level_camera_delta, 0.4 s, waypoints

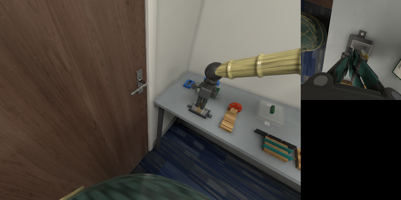R 305 515 506, -1 100 0, 63 0 77, 3. Camera 584, 0 68 73, 100 0 0

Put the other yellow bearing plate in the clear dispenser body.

R499500500500500500515
